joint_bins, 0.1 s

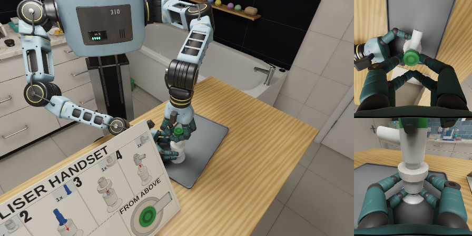R joints 36 14 -66 75 -10 -5 139, 573 120 38, 63 75 -19, 77 -64 0, 35, tips 18 -25 130, 19 26 131, -19 17 129, -19 -16 129. L joints 100 15 -109 58 -73 81 82, 591 110 137, 0 -1 -100, 74 67 -1, 23, tips 19 17 130, 19 -23 131, -19 -5 126, -19 6 126. Torso joints 710. Base. Camera 1023 -103 641, -67 32 -67, 39 92 6

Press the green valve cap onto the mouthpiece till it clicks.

128 129 128 129 128 127 128 59 128 120 130 128 138 131 128 134 130 128 125 129 128 128 128 128 128 128 128 27 128 138 131 128 114 134 128 122 132 128 136 132 128 128 128 128
